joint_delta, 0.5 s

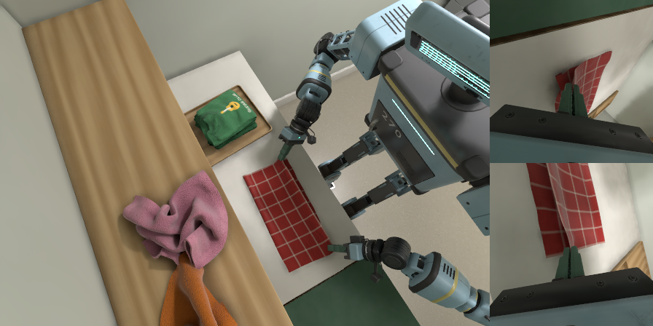R joints 9 43 -28 134 -164 53 -48, 370 -178 46, 61 38 -70, 75 0 66, 2. L joints 31 63 -53 134 -163 48 144, 369 200 46, 55 -37 -74, 74 -19 65, 2. Torso joints 451. Base. Camera 670 116 1044, -15 -31 -94, -91 42 0

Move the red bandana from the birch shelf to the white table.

R467470530502497497460499 L436477563502496506463498 B500500500
